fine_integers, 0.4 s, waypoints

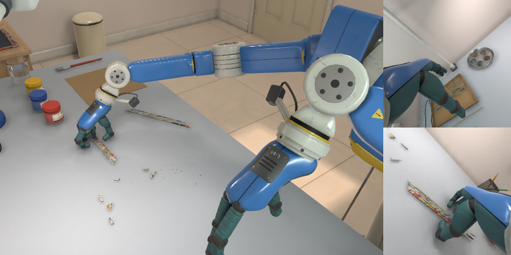R 566 -669 -1, 0 0 -100, 100 -2 0, 26, tips 16 16 109, 17 71 110, 7 44 67. L 611 -24 279, 0 0 -100, -100 0 0, 96, tips 15 12 123, 21 -106 124, 4 -106 125. Camera 878 190 692, -50 -64 -59, -79 61 1
56609,-66906,-115,22366,22030,-60,2617,1608,1632,10929,1716,7141,10987,666,4358,6700,61104,-2396,27912,22218,-22202,-57,9600,1522,1196,12311,2117,-10567,12423,409,-10622,12529

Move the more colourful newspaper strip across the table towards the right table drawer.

56337,-66761,4761,22355,22011,-20,5174,1698,270,12432,1504,9349,12563,666,4358,7300,61098,-2387,27916,22215,-22203,-35,9600,1522,1196,12311,2117,-10567,12423,409,-10622,12529
